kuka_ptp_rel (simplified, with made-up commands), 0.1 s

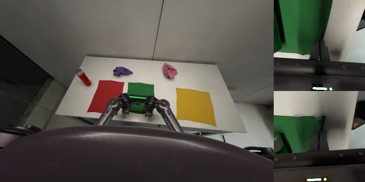R joints -3 5 -24 92 -46 -85 -19, 355 -58 893, 0 0 -100, -100 0 0, 2. L joints -9 5 -18 96 -33 -85 -39, 359 101 893, 0 0 -100, -100 0 0, 2. Torso joints 946. Base. Head 5 60. Camera 119 6 1640, 50 4 -87, 9 -100 0

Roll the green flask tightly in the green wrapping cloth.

R: PTP_REL {A1 -0.43, A2 -0.74, A3 1.04, A4 0.84, A5 -0.62, A6 -1.08, A7 -0.43}
R: GRIP(3.4)
L: PTP_REL {A1 -0.15, A2 -0.52, A3 0.46, A4 0.73, A5 -0.31, A6 -0.86, A7 -0.21}
L: GRIP(3.3)
